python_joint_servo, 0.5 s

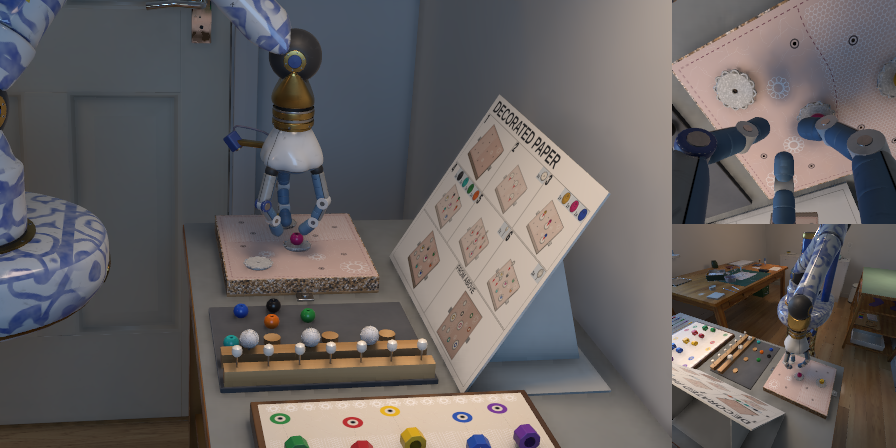R joints -49 41 -39 106 36 46 -45, 490 150 859, 0 0 -100, 82 57 0, 28, tips 0 -22 147, 19 11 147, -19 11 147. Torso joints 522. Base. Camera 254 -1365 1474, 18 91 -37, 98 -18 5
arm.servo_j([-0.854, 0.723, -0.685, 1.852, 0.634, 0.794, -0.777])
arm.gripper.move(0.028)
arm.move_thumb(0.000, -0.022, 0.147)
arm.move_index(0.019, 0.011, 0.147)
arm.move_middle(-0.019, 0.011, 0.147)
torso.move(0.522)
base.move(0.000, 0.000, 0.000)

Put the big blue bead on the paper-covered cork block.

arm.servo_j([-0.725, 0.576, -0.708, 2.144, 0.637, 0.642, -1.040])
arm.move_index(0.018, 0.010, 0.147)
